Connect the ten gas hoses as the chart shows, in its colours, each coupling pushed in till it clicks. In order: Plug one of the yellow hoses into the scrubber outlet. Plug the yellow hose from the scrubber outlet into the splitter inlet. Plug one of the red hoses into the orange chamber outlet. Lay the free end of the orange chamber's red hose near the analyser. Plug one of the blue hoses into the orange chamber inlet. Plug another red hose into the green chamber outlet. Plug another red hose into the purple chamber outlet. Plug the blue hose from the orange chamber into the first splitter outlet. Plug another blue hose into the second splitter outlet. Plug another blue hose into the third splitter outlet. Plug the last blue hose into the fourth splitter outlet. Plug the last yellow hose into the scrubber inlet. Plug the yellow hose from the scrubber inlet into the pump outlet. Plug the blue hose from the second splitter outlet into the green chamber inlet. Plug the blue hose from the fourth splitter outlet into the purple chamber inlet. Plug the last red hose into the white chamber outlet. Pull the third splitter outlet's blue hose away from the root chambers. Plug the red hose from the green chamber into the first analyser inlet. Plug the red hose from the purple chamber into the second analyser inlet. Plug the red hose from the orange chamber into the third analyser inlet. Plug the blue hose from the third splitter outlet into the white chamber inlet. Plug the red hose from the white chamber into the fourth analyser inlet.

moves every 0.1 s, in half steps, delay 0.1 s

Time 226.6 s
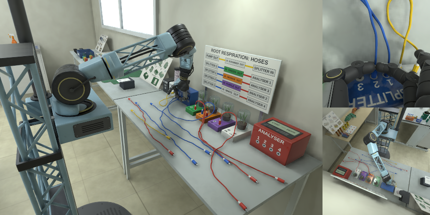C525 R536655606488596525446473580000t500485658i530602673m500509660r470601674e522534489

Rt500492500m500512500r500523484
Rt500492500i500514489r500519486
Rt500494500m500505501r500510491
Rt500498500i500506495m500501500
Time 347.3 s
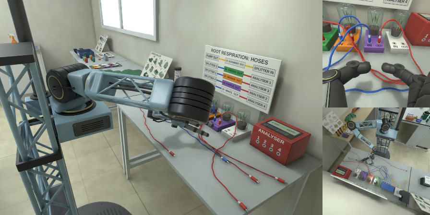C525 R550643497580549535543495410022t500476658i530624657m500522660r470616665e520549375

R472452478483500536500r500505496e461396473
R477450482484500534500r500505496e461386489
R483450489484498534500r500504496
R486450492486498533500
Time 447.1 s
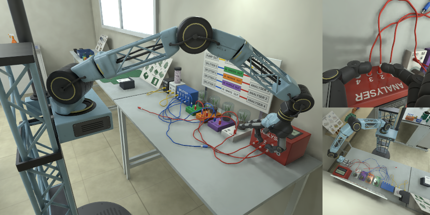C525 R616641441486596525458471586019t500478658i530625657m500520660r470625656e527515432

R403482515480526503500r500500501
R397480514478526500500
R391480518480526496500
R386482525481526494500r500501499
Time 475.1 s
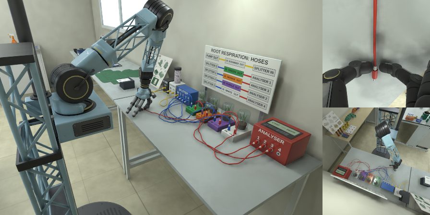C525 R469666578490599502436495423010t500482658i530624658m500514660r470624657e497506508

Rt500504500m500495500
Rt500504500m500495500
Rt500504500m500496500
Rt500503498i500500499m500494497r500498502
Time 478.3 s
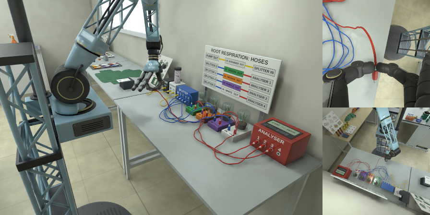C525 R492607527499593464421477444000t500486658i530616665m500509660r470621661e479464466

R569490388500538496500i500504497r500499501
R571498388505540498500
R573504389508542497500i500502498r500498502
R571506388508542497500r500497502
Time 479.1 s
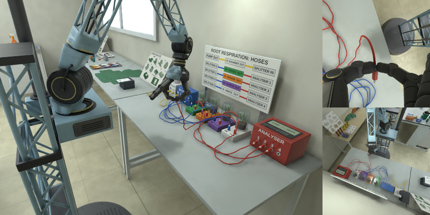C525 R522607480485596478401484497000t500486658i530616665m500509660r470617664e474457437

R571504389510542496500i500499500r500498501
R571504389510542497500i500500499r500499500
R569506388508542497500i500501499r500500499
R569506388509540495500i500501500r500501499
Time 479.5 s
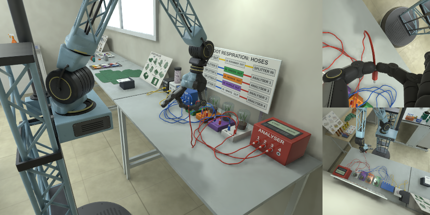C525 R537608457482598491405485526000t500486658i530614665m500509660r470612666e476459424

R572510391510538496500r500503499
R576514397510536497500i500499501
R588532415512534498500i500503497r500501500e548550429
R596548438513530499500r500503498e565566429
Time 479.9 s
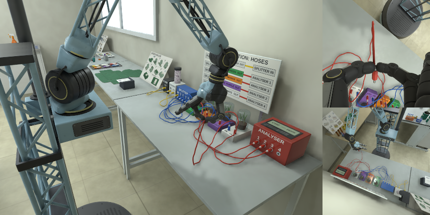C525 R552611435483599503415484551000t500486658i530615665m500509660r470616665e483466410

R600562461514526502500e577580443
R600568482514522502500e583588456
R599574495513518501500e583594467
R600574497510518502500
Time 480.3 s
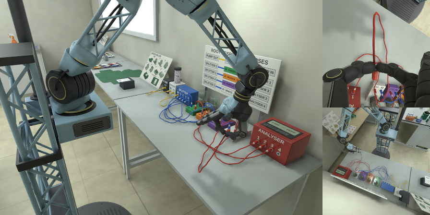C525 R574624427483597517427476564000t500486658i530613666m500509660r470617664e500485400

R600574497510518502500
R600574499508518501500
R600574499506518502500
R600574499506518502500
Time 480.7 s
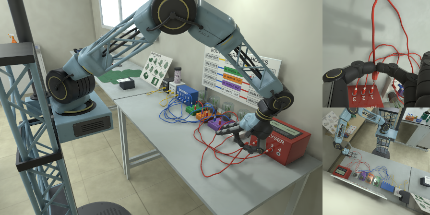C525 R595639426482595525437469571000t500486658i530613666m500509660r470617664e516508397

R598574503504518501500e561612520
R595570504503516499500e557612530
R581554513503510499500e544598531
R559534520
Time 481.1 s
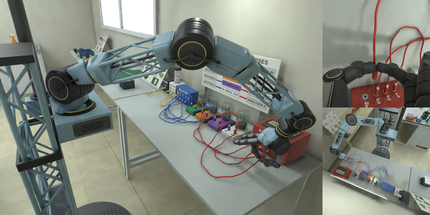C525 R615654426483594530446465577000t500486658i530613666m500509660r470617664e528533402

R536514519499502497500
R516504515
hold
Ri500505496
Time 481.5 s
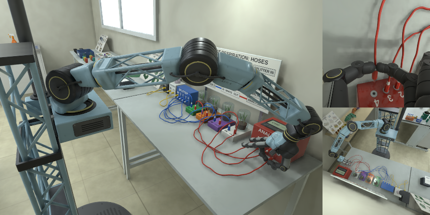C525 R622657429484594531447466578000t500486658i530613666m500508660r470617664e530538405

R499498502501500498500i500504497m500494497r500500499
Rt500504498i500502499m500493496r500498501
Ri500499500r500497502
R502498501t500505497i500497502m500492495r500499501
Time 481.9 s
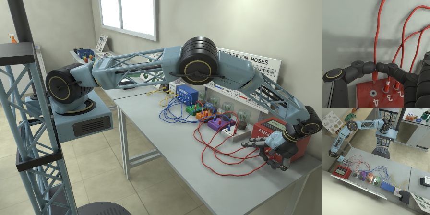C525 R621657429484594531447466578000t500486658i530615665m500508660r470612668e530537405

R505498504i500495503m500491495r500500499
R509496506i500492505r500500499
R510496506i500492505r500499501
R510498506t500506497i500492505r500492505
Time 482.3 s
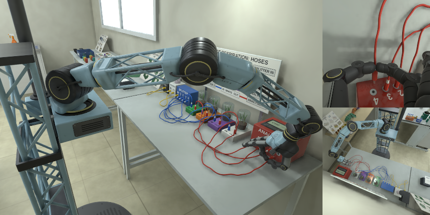C525 R623656429484594531447466578000t500486658i530608670m500508660r470609669e531539406

R509498506i500493504
R509498506r500496503
R509496506r500497501
R509496506i500498501r500499500
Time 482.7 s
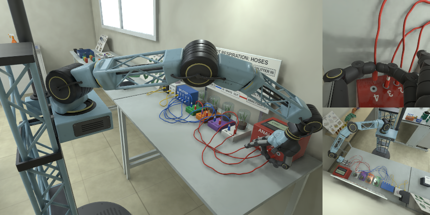C525 R625656430484594531447466578000t500486658i530600674m500508660r470604673e532541407

R509496506i500498501r500503498
R509496506
R509496506
R509498506
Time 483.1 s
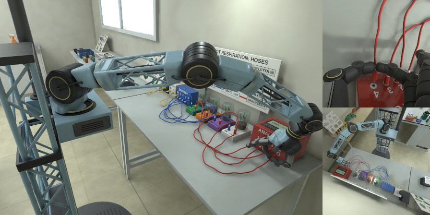C525 R627655432484594531447466578000t500486658i530599675m500508660r470603673e532542409

R509502506
R508504507
R506506507
R506504507
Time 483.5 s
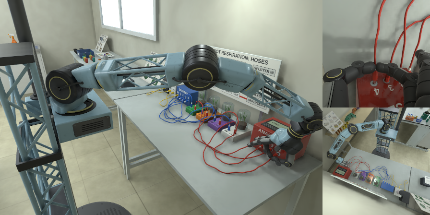C525 R628656433484594531447466578000t500486658i530598675m500508660r470605672e533545410

R506504507
R504504506
R502504505
R502504505
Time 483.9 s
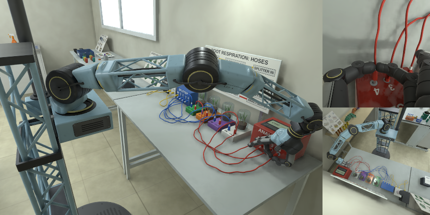C525 R630657434484594531447466578000t500486658i530598675m500508660r470605672e534547411

R503504503
R500498500t500506497i500499500m500490494
Rt500507496m500489493
Ri500498500
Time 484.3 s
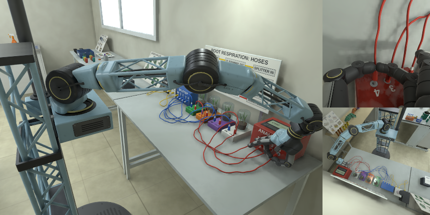C525 R630657434484594531447466578000t500486658i530597675m500508660r470605672e534547411

Ri500497501
hold
hold
Rt500506497m500491495
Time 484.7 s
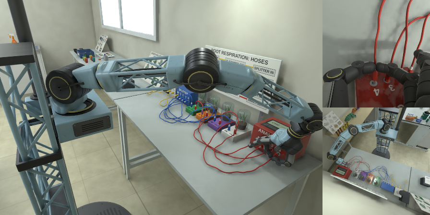C525 R630657434484594531447466578000t500486658i530595676m500508660r470605672e534547411

R500498500
R502492501
R503486503
R507486505m500490494
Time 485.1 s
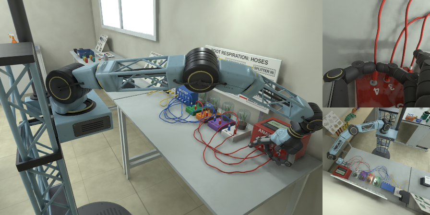C525 R630656434484594531447466578000t500486658i530595676m500508661r470605672e534546411

R510490508t500508496m500488493
R510494508500500500500t500509494m500486491
Rt500511494m500484490
Rt500512492m500482488
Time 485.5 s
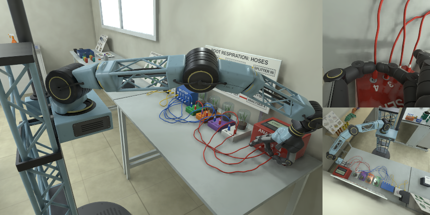C525 R630655434484594531448466578000t500486659i530595676m500508661r470605672e534547412

Rt500513492m500480487
hold
hold
R501498503
R494498498
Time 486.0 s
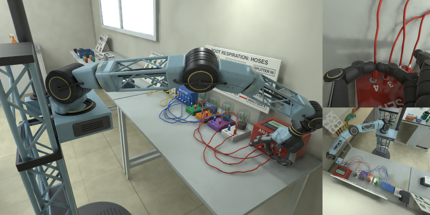C525 R630655434484594531448466578000t500486659i530595676m500508661r470605672e534546412

R488498493
R482500486t500512493m500482488
R476504484t500508495i500499501m500487492
R473510482t500507496m500489494
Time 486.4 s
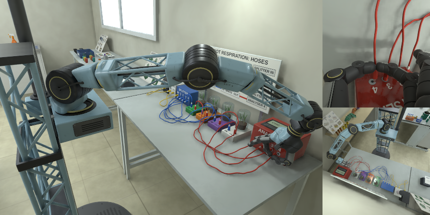C525 R627655433484594531447466578000t500487659i530594676m500509661r470605672e532542409

R471510482i500499500
R473508481
R483506489i500501499
hold
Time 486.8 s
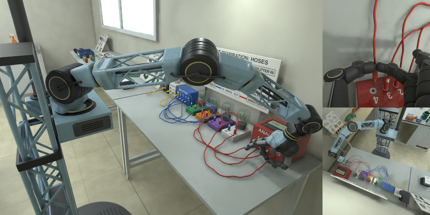C525 R622657429484594531447466578000t500486659i530593677m500509661r470605672e530538405

hold
hold
hold
R504498502
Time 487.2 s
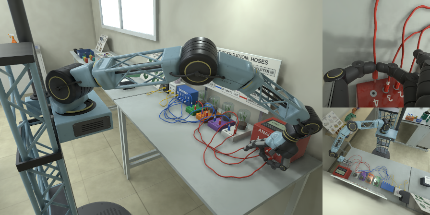C525 R621657429484594531447466578000t500486659i530594676m500509661r470605672e530538405

R507496505
R509496506
R509496506
R509496504
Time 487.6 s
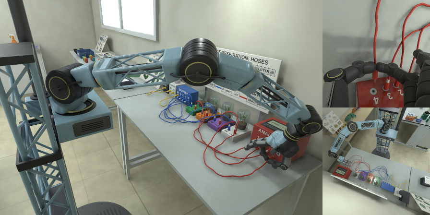C525 R623656430484594531447466578000t500486659i530594676m500509661r470605672e531539406

R509496506
R509496506
R510496506
R511496505
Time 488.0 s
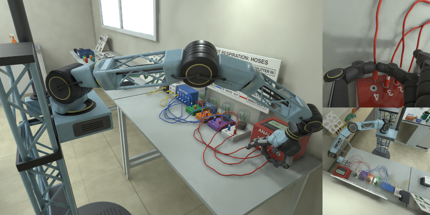C525 R625656431484594531447466578000t500486659i530594676m500509661r470605672e532541407

R509496504
R509496504
R509496506
R509498506
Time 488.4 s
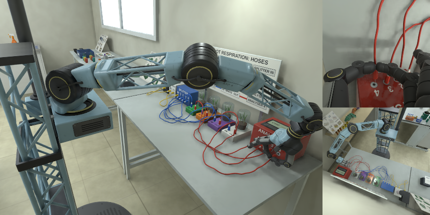C525 R627655432484594531447466578000t500486659i530594676m500509661r470605672e532543409

R509500506
R508504507
R508504507
R506504507
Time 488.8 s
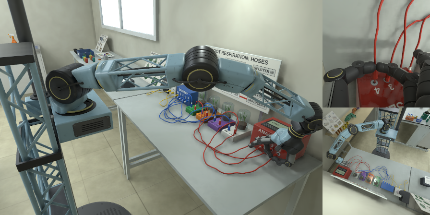C525 R629655433484594531447466578000t500486659i530594676m500509661r470605672e533546410

R504504506
R502506505
R502506505
R503504503
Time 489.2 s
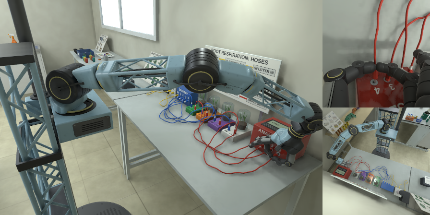C525 R630657434484594531447466578000t500486659i530594676m500509661r470605672e534547411

R503504503
R503504503
R502502505
R504502506
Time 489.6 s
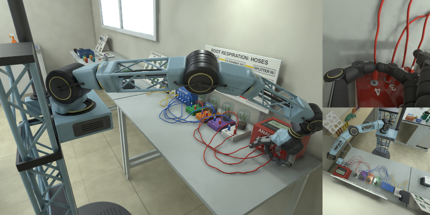C525 R630657435484594531447466578000t500486659i530594676m500508661r470605672e534549412

R504504506m500488493
R500498500t500509494m500486491r500503498
hold
hold
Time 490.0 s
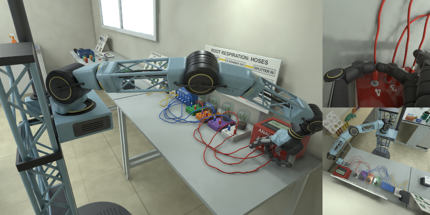C525 R630657435484594531447466578000t500486659i530594676m500508661r470605672e534549412

hold
hold
hold
R501490503t500510494m500484490
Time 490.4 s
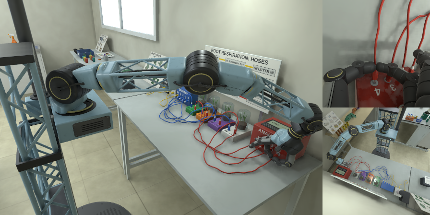C525 R630657435484594531447466578000t500486659i530594676m500508661r470606672e534549412

R502484505t500511493m500482489
R506484507t500513492m500481487
R510488508m500480486
R510494508t500514491
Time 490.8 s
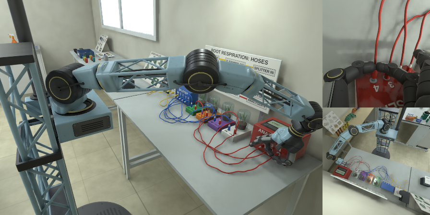C525 R631655435484594531448466578000t500486659i530594676m500508661r470606672e534549413

hold
hold
R507494509
R509492515
